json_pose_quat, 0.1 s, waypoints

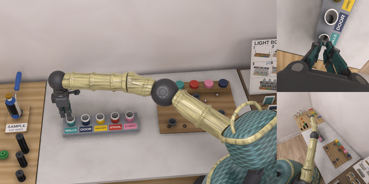R 920 257 121, 0 0 -100, -86 51 0, 15. Base. Camera -207 633 1551, 54 -39 -75, -59 -81 0
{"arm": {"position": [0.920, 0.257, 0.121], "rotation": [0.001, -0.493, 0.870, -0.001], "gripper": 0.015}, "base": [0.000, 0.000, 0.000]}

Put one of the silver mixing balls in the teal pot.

{"arm": {"position": [0.919, 0.256, 0.098], "rotation": [0.002, -0.495, 0.869, 0.002], "gripper": 0.013}, "base": [0.000, 0.000, 0.001]}
